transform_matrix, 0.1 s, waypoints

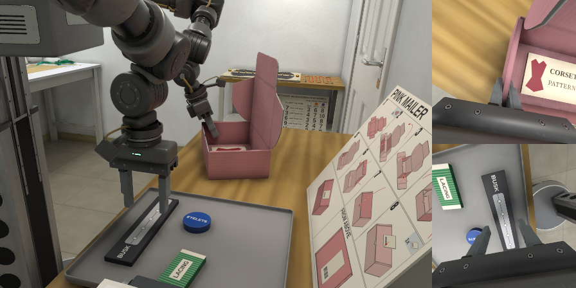R 329 -346 59, 0 0 -100, -96 29 0, 60. L 470 116 43, 42 3 -91, 7 -100 0, 9. Base. Camera 430 -897 383, 4 94 -35, 100 -4 3
right matrix: -0.293 -0.956 0.000 0.329 -0.956 0.293 0.001 -0.346 -0.001 0.000 -1.000 0.059; gripper: 0.060
left matrix: 0.903 0.072 0.423 0.470 0.066 -0.997 0.030 0.116 0.424 0.001 -0.906 0.043; gripper: 0.009
base: 0.000 0.000 0.000

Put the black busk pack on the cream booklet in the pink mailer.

right matrix: -0.290 -0.957 0.001 0.329 -0.957 0.290 0.001 -0.346 -0.001 0.000 -1.000 0.019
left matrix: 0.904 0.073 0.420 0.470 0.068 -0.997 0.028 0.117 0.421 0.003 -0.907 0.043; gripper: 0.000
